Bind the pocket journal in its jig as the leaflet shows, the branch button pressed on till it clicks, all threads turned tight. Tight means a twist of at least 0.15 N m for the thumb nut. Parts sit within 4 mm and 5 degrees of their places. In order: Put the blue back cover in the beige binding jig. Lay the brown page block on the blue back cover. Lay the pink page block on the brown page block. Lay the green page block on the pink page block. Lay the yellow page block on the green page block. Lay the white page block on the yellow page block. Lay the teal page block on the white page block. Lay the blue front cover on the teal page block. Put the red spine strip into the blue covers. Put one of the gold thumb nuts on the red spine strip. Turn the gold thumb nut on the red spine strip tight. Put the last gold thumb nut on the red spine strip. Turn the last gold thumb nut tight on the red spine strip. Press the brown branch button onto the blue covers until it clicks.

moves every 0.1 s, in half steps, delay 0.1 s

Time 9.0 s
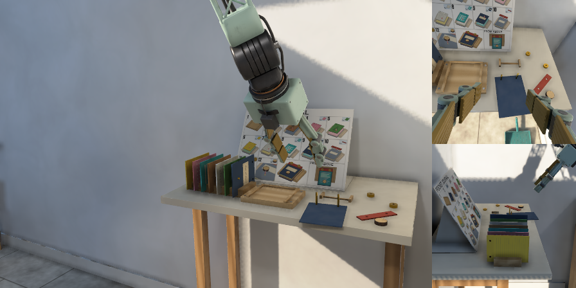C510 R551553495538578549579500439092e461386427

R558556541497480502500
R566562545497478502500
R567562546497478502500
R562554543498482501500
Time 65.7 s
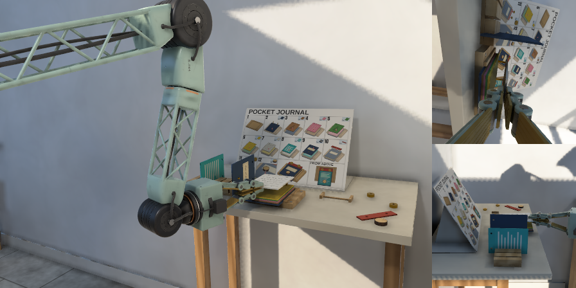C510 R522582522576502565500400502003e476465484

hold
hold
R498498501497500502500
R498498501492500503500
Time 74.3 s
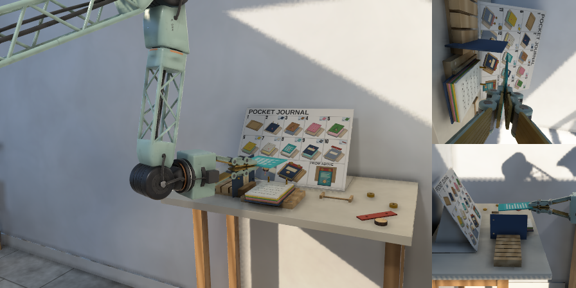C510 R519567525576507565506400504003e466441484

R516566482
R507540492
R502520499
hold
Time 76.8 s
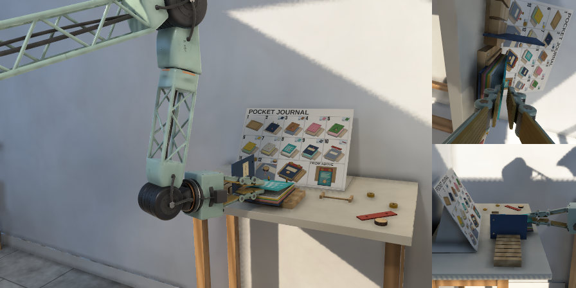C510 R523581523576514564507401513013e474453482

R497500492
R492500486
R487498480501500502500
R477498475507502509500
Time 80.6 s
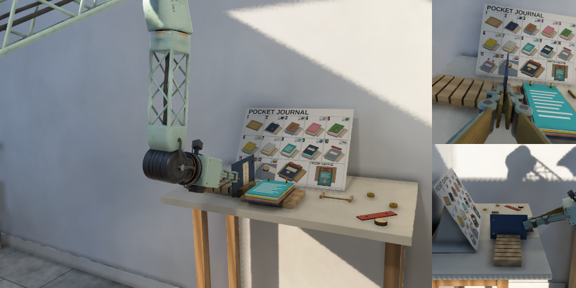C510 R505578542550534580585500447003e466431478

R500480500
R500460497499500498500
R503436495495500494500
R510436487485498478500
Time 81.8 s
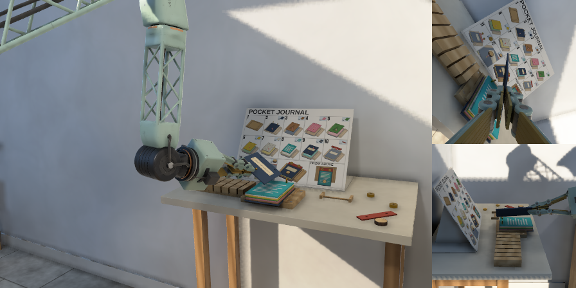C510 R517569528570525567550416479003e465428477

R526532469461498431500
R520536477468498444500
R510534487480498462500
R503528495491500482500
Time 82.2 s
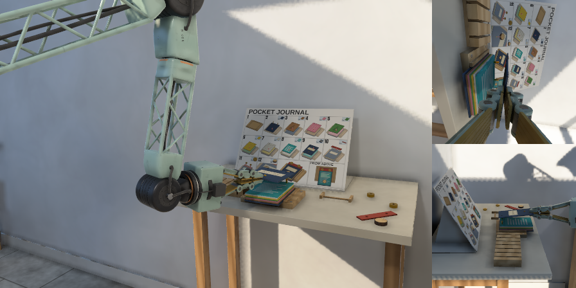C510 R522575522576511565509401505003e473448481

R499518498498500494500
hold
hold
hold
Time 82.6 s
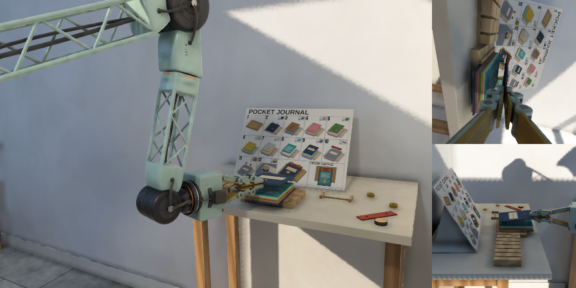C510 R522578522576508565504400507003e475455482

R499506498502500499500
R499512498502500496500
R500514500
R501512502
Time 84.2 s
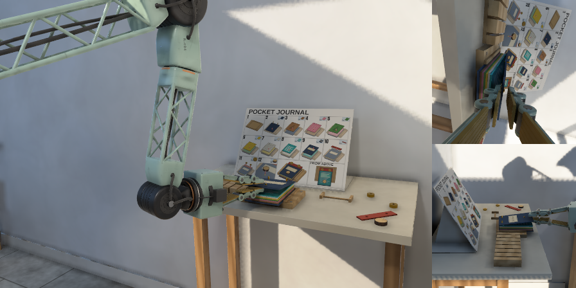C510 R522580522576513564507401513013e474452482

hold
R499500498
R496500495
R492500486
R487498477
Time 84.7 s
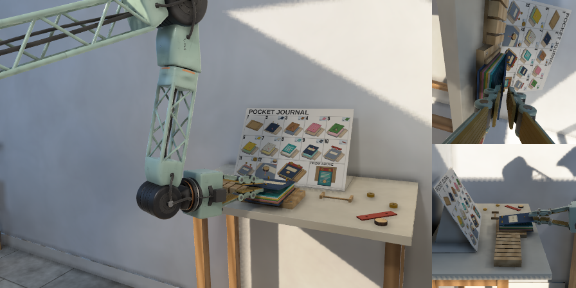C510 R522580521576514564507401513013e474452482

R481486466
R479472463
R491458466497504502500
R513452474491506507540
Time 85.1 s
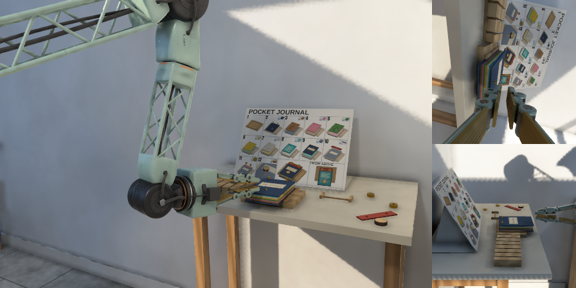C510 R518576514576514564507401513013e475450479

R544466481482510516540
R566488481476516524540
R575502482472518530540
R576506480473520534540
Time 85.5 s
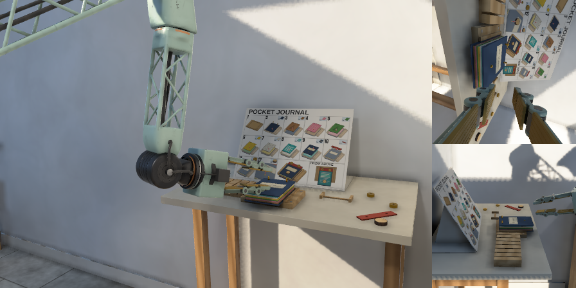C510 R528571510578530555520405524046e471431472

R577508478476520537540
R576508480480520539540
R576506480481520540540
R575506482485518542536
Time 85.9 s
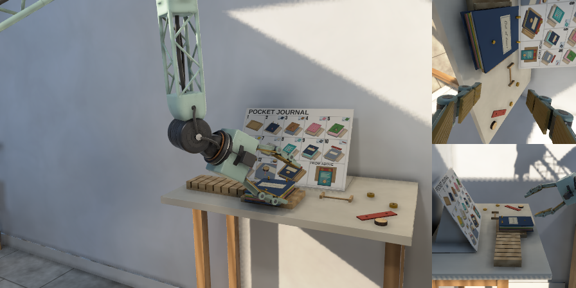C510 R545573506575554539544416532103e466413462

R575506482489518544500
R576506480493518543500
R576506483496516544500
R576508483502512544500
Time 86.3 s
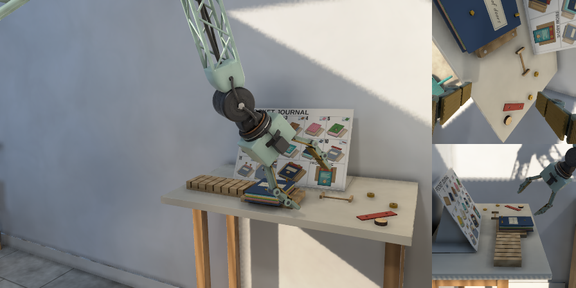C510 R561575503560576527570434529132e466405452

R575510482506512546500
R575510479509510544500
R577508485513506543500
R575506495518502542500
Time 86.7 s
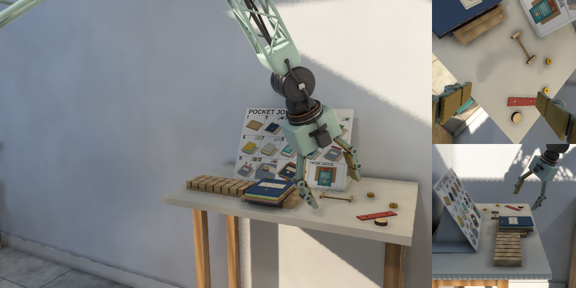C510 R577577498535590526589459520132e477410442

R574508487521498539500
R573510486524494537500
R568510487526494533500
R561512487527492527500
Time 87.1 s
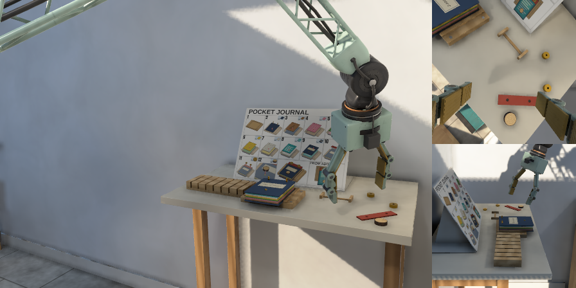C510 R592578496508593537597485518132e493428432

R555512489526490520500
R553512489526490517500
R547512491524492514500
R537512491520494512500
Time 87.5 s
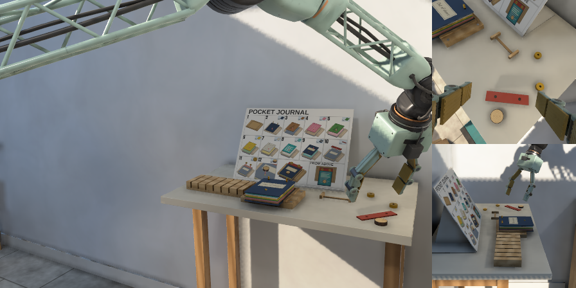C510 R603578494490586549597498523132e507453423

R519510495515496506500
hold
hold
hold
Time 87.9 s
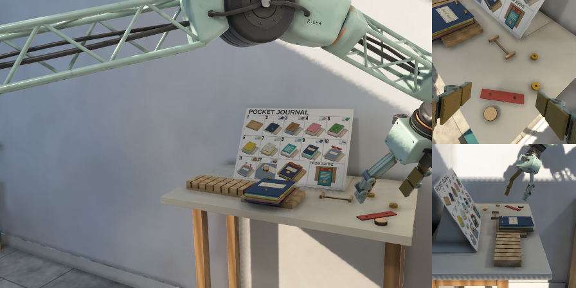C510 R607579493485582555597500526132e513468418

hold
hold
R496514508500500500494
R495532517
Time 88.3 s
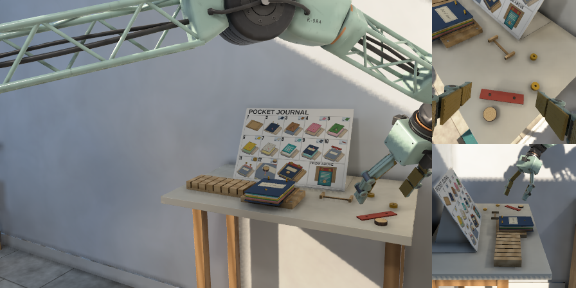C510 R607580493486582556597500525132e513467418

R493552526
R491560527
R494548518
R499528506
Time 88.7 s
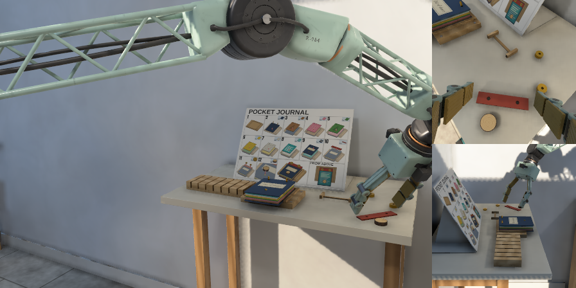C510 R605590498485582556597501526126e513474421

R502510499
hold
hold
hold
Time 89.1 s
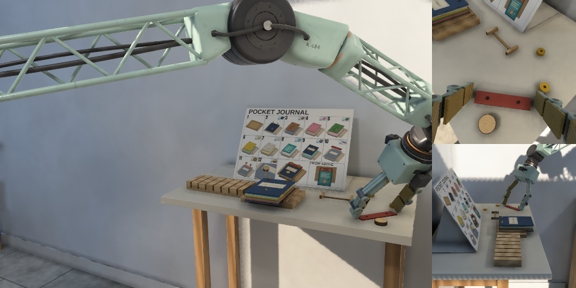C510 R605593498485582556597500525126e513476422

R500500500500502500474
hold
hold
hold
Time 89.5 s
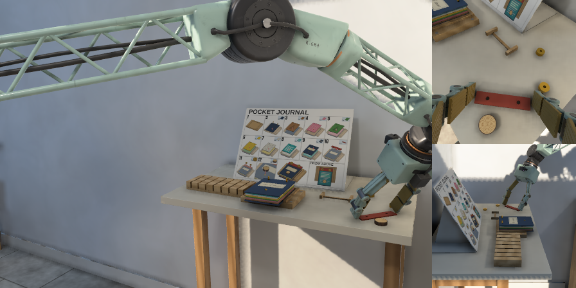C510 R605593498486582556597500525113e513475421

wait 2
R500498500
R500484500
R497466502
R484448512497504500500
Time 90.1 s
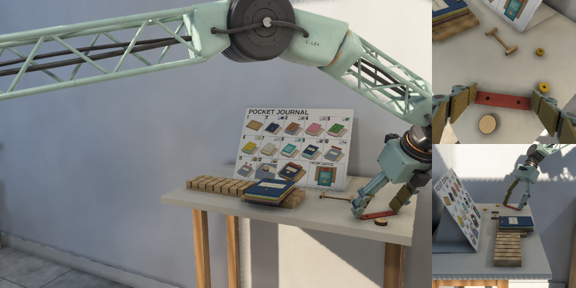C510 R605592498486582556597500525113e513474421

R470440526497510500500
R448450547497518500500
R430468560498524501500
R416480574498528501500
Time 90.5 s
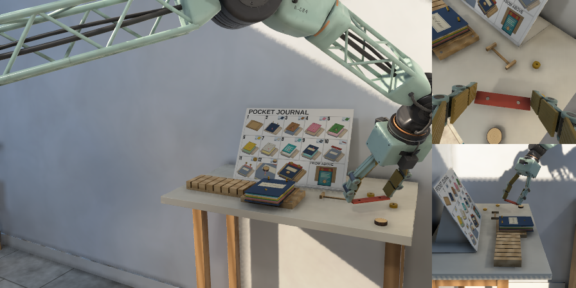C510 R599581503491581558599499517113e508456424

R408480580497530500500
R402478585496532501500
R401480588497534502500
R401480588497534502500
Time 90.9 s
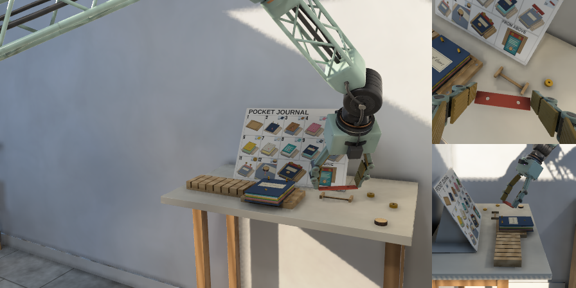C510 R581577520505581559600499493113e494432435

R401482588497532502500
R400482587497532502500
R402482585498534501500
R411488578498530501500
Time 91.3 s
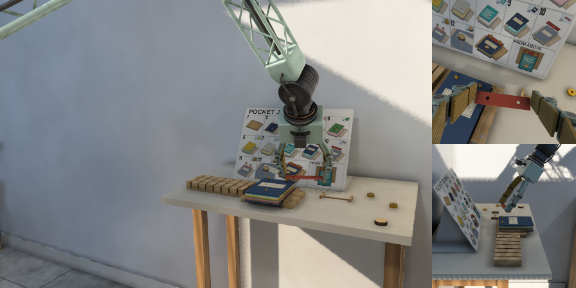C510 R560573538519581555595500468113e477417450

R428498564497524500500
R455506540498514501500
R478510517500506500500
R495508504
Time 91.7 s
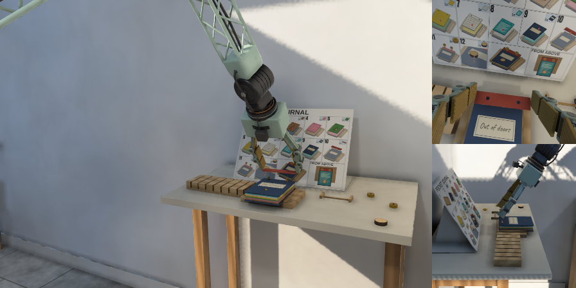C510 R545572551529582550587499451113e463411463

R500506500
hold
hold
hold
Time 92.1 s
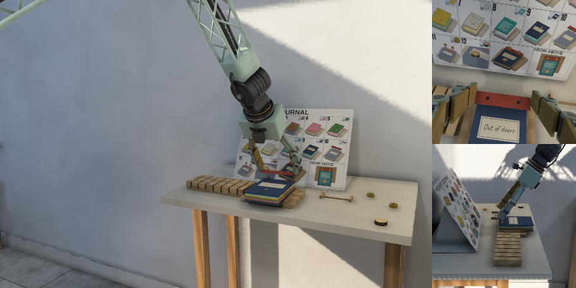C510 R544573552529582550587500451113e463412463

R500506500
R500512500503500500500
R501516502
R503516500
R500524500
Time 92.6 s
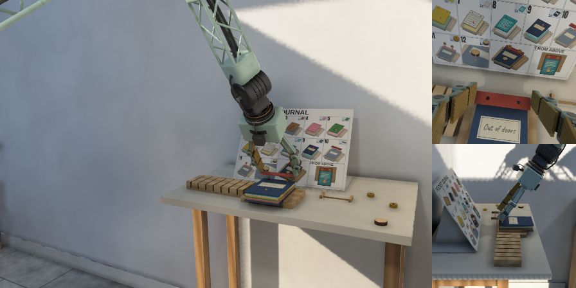C510 R544575552529581551587500451113e464413464

R500530500
R500522500
hold
hold
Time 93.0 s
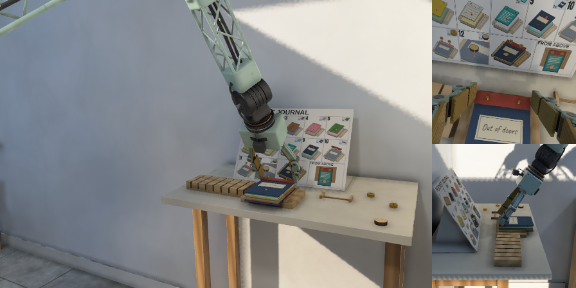C510 R544580552529581551587500451113e466416465

hold
R500502500500500500511
hold
hold
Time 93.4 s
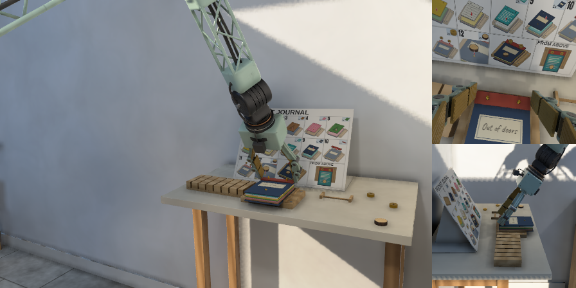C510 R544580552529581551587500451113e466416465

hold
R500492500
R500480500
R509470495500502500500
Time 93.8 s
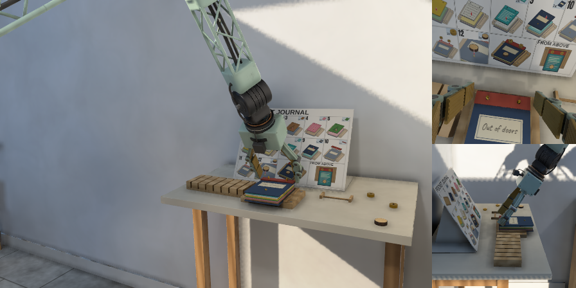C510 R544580552529581551587500451124e466416465

R526464485500504503500
R552472472499510506460
R579488455499516506460
R597504446499520506460
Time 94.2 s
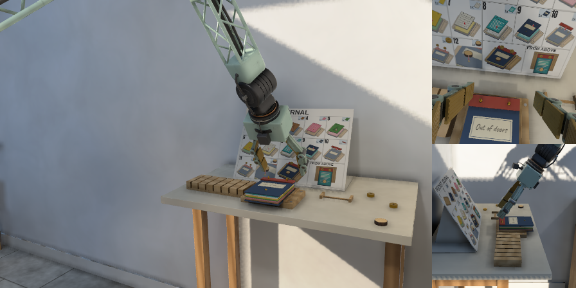C510 R550573549529582550585501447124e466413461

R607510441499522506500
R608508443500522503460
R607508446498524501460
R606510444499524498460
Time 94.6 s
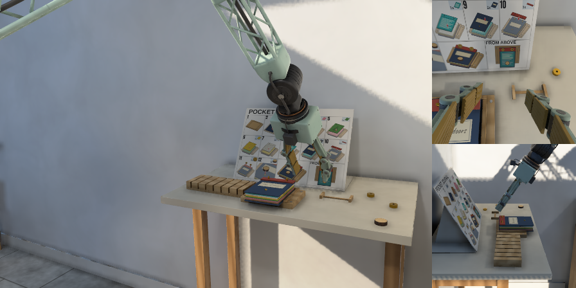C510 R571575537532584545577505436085e476419454

R607510446498526497470
R608510443498526494500
R611510443497526492500
R609512442498526491500
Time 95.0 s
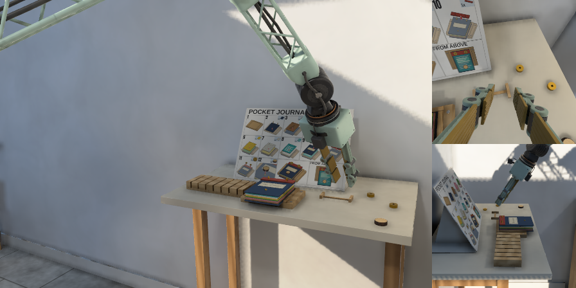C510 R593577525538585537565505424042e484427449

R603510447500526490500
R587510452500524490500
R561506467500518490500
R535504480498512491500
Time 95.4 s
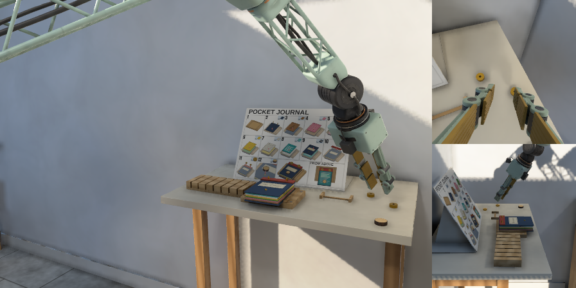C510 R615579513546584530551502414042e492437445

R515502490
hold
R500500500
hold
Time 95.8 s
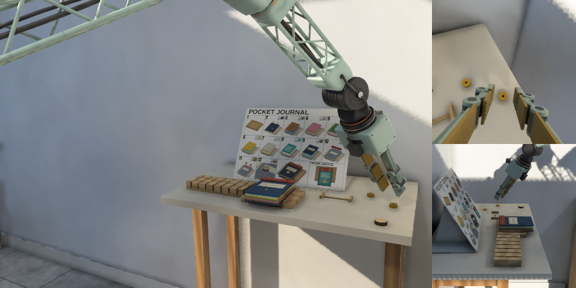C510 R619580510550582527547500412042e493439445

R504504502500500500494
R509516505
R513532507
R517548509
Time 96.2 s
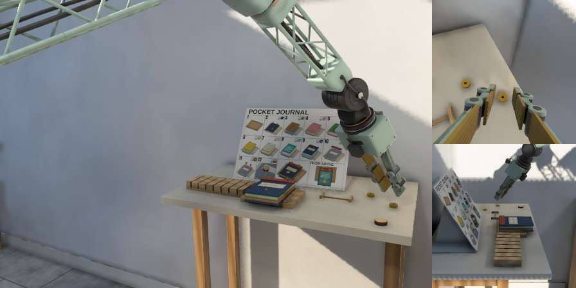C510 R620581511550582527547500412036e493441446

R519548511
R512536506
R503516500
R499504498
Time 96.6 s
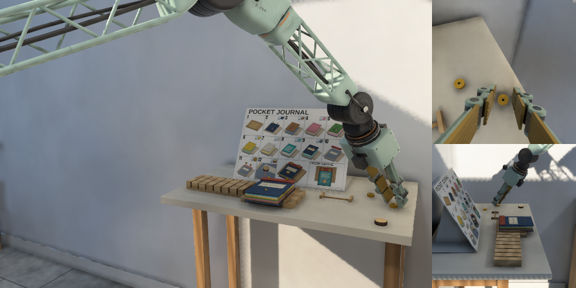C510 R624590513550583526547500412036e496450447

hold
hold
hold
R500500500500500500464
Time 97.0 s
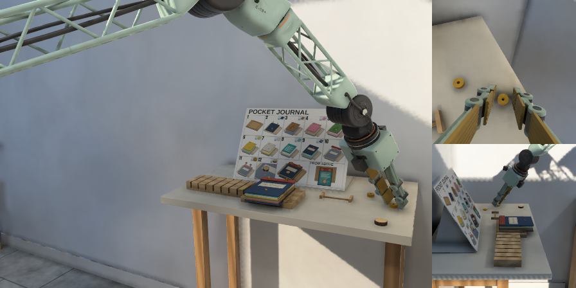C510 R624591513550582527547500412036e497451447

hold
hold
hold
hold
hold
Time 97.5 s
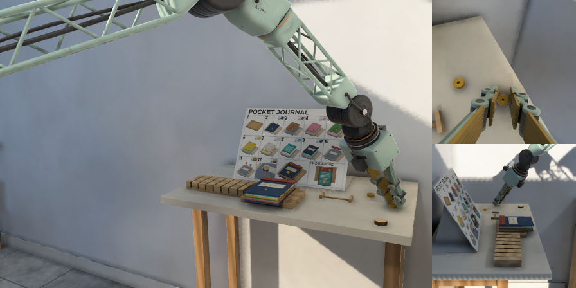C510 R624591513550582527547500412022e497451447

R500494500
R500478500
R494460502500498500500
R480442511497494502500
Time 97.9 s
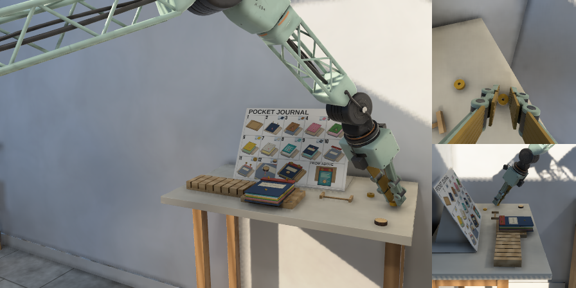C510 R623588513551582527547500412022e496449447

R461438521492486503500
R432450533488474507500
R408470548487464510500
R391484558487454513500
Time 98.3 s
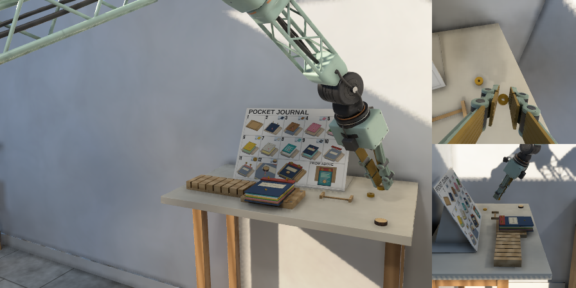C510 R613577517546584529558496419022e491438448

R380486561490450513500
R378486561493448513500
R376486562496446514500
R379486563500444513500
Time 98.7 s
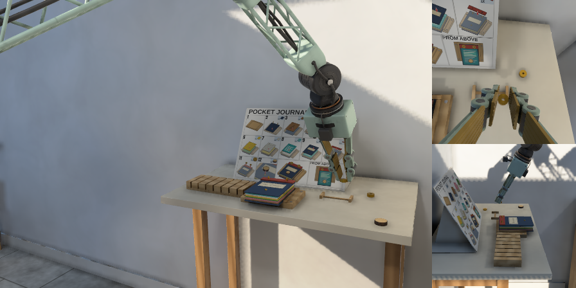C510 R589574530530589535582494443022e484428452

R379486563503444510500
R378484561507444509500
R379486560512444509500
R383488559513446507500
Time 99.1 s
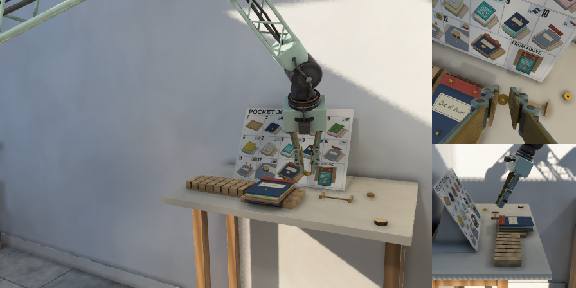C510 R563571542512589544598498478022e477422455

R392488557517450505500
R402492550517456505500
R421500539517464505500
R451508526511478504500
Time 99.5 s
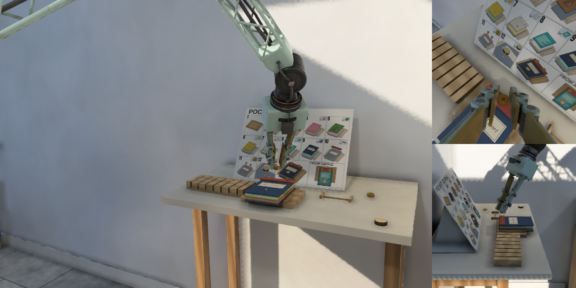C510 R542569553495585553599499511022e474419457

R479510512505490503500
R494506502502496503500
hold
hold
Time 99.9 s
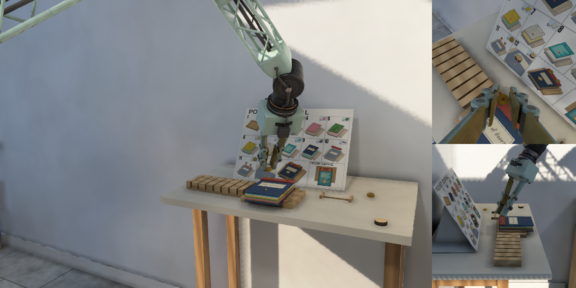C510 R537571555490582556598500517021e474421458

hold
R498512501
R498522501
R500526503
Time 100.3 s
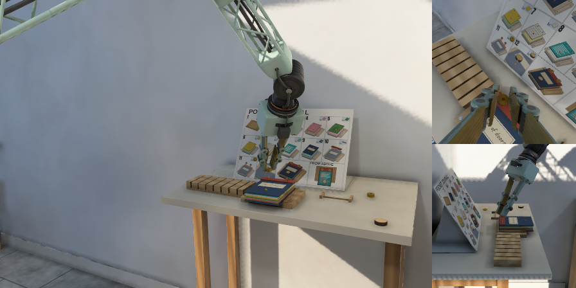C510 R537573555490582556598500518021e475422459

R500522500
R499518498
R499514498
R500506500
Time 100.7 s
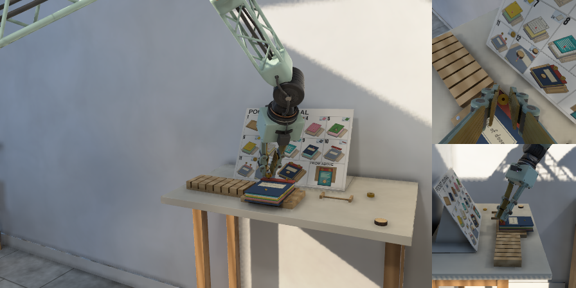C510 R537576555490582556598500518021e476424460

hold
hold
R500502500500500500511
hold
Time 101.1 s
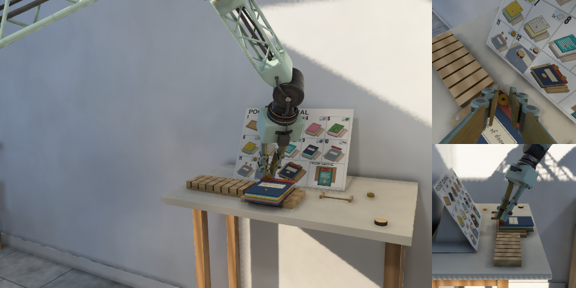C510 R537576555490582556598500518021e476425460

hold
hold
R500496500
R500490500499498498500
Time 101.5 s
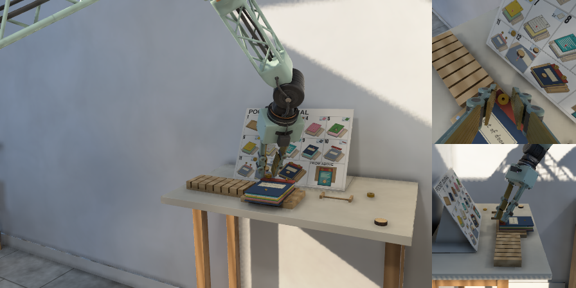C510 R537577555490582556598500518032e476425460

R500486500495486494500
R498484501489470489500
R498488501481452482500
R500494500473438475500
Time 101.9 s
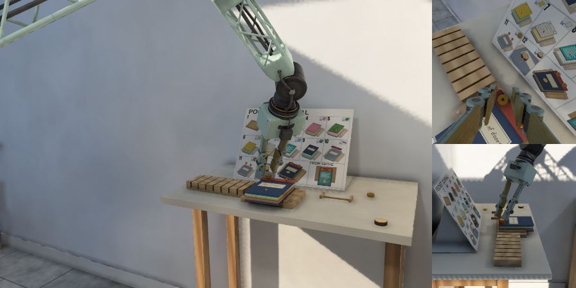C510 R537574555487586550595496532032e475424460

R500502500469428471500
R501506502465422469500
R501506502464422467500
R501504502467424468500
